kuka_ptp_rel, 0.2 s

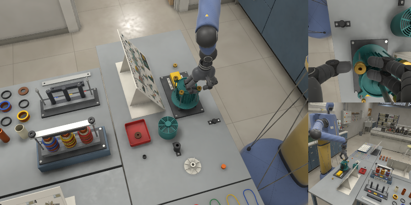R joints 90 54 -113 123 -71 -13 163, 581 -296 173, 2 0 -100, 100 -9 2, 31, tips 0 -28 159, 15 25 160, -15 26 160. Torso joints 885. Base. Camera 1033 484 1357, -15 -54 -83, -96 27 0

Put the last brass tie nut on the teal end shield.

PTP_REL {A1 1.18, A2 0.31, A3 0.69, A4 1.16, A5 -1.38, A6 0.67, A7 0.29}
GRIP(31.0)
